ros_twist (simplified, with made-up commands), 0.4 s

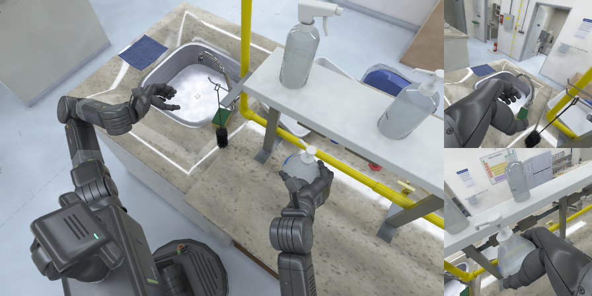R 551 -16 386, 21 79 -57, 97 -26 0, 91, tips 15 -6 124, 20 101 126, 3 100 125, -13 97 122, -27 94 107. L 346 399 357, 77 -12 -62, -17 -98 -2, 46, tips 15 -16 125, 21 -78 126, 3 -77 125, -12 -78 122, -28 -80 109. Camera 256 -204 1063, 18 45 -87, 89 -46 -5

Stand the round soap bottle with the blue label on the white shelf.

right_twist: {linear: {x: 0.085, y: 0.078, z: 0.195}, angular: {x: 0.00, y: -0.01, z: -0.17}}
right_gripper: {position: 0.076}
right_thumb: {thumb_x: -0.003, thumb_y: 0.000, thumb_z: 0.000}
right_index: {index_x: 0.000, index_y: 0.000, index_z: 0.000}
right_middle: {middle_x: 0.000, middle_y: 0.000, middle_z: 0.000}
right_ring: {ring_x: 0.003, ring_y: 0.001, ring_z: -0.001}
right_little: {little_x: 0.000, little_y: 0.000, little_z: 0.000}
left_twist: {linear: {x: 0.000, y: 0.001, z: -0.001}, angular: {x: 0.00, y: 0.00, z: 0.00}}
left_gripper: {position: 0.047}
left_thumb: {thumb_x: 0.000, thumb_y: 0.000, thumb_z: 0.000}
left_index: {index_x: 0.000, index_y: 0.000, index_z: 0.000}
left_middle: {middle_x: 0.000, middle_y: 0.000, middle_z: 0.000}
left_ring: {ring_x: 0.000, ring_y: 0.000, ring_z: 0.000}
left_little: {little_x: 0.000, little_y: 0.000, little_z: 0.000}
